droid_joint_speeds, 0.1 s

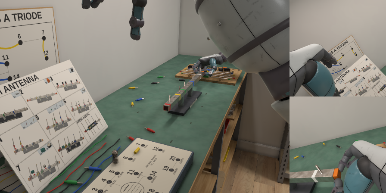R joints 24 65 -22 100 107 -30 11, 647 -358 67, 5 78 -62, 100 -7 -1, 9, tips 24 37 133, 28 76 136, 8 56 78. L joints 34 58 28 114 69 -78 1, 625 547 452, 42 -7 -91, -89 16 -42, 119, tips 21 14 152, 30 -130 154, 6 -130 154. Torso joints 509. Base. Camera 286 1056 498, 42 -83 -37, -89 -46 0

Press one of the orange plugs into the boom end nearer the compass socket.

[0.00, 0.00, 0.00, 0.00, 0.00, 0.00, 0.00, 0.91, -0.001, -0.010, 0.002, 0.007, 0.011, 0.003, 0.000, 0.000, 0.000, 0.00, 0.00, 0.00, 0.00, 0.00, 0.00, 0.00, 0.00, 0.000, 0.000, 0.000, 0.000, 0.000, 0.000, 0.000, 0.000, 0.000, 0.000, 0.000, 0.000, 0.00]
